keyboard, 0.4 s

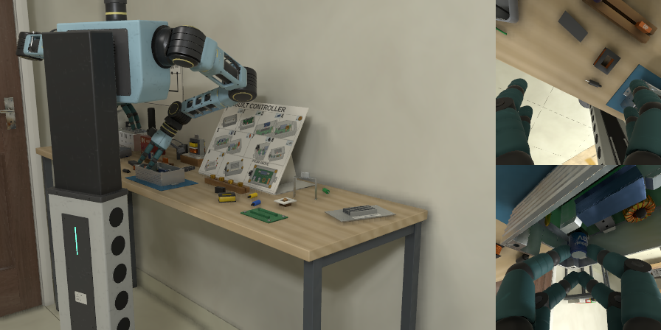R -370 404 1918, -59 80 -9, 11 -3 -99, 14, tips 18 -15 130, 19 16 130, -19 5 130, -19 -5 130. L -486 290 2084, 0 100 0, 93 0 -36, 112, tips 19 66 131, 19 -66 131, -19 -66 131, -19 66 131. Base. Camera 461, 0 21 98, 100 1 0

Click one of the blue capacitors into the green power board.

R> f1 q1 x14 thumb 0 -3 2 index 0 4 6 middle 0 4 5 ring 0 -4 6
